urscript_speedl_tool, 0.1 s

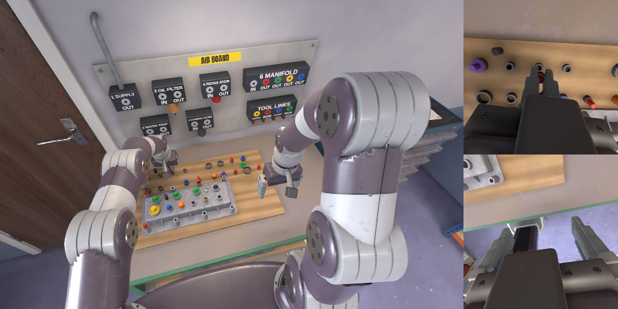R 142 599 361, 0 100 0, 97 0 23, 94. L -273 781 588, -3 96 28, 99 0 12, 11. Base. Camera 850, 0 76 65, 100 0 0

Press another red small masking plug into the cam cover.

speedl(in_tool([0.000, 0.000, 0.000, 0.00, 0.00, 0.00]), a=5) # right
rq_move(0) # right
speedl(in_tool([-0.167, 0.023, -0.125, 0.03, -0.06, -0.08]), a=5) # left
rq_move(255) # left
set_base([0.000, 0.000, 0.00])
